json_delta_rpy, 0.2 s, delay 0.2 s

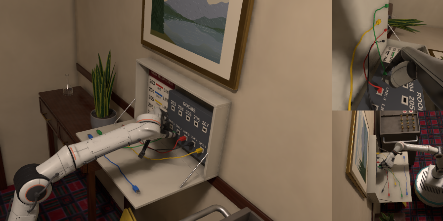R 690 331 104, 80 30 -52, -35 94 0, 0, tips 21 50 176, 23 80 178, 9 64 89, -15 61 80, -31 60 72. Base. Camera 298 -845 821, 27 86 -44, 96 -26 7

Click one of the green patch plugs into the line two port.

{"arm": {"position": {"x": 3.1, "y": 1.6, "z": -1.1}}}
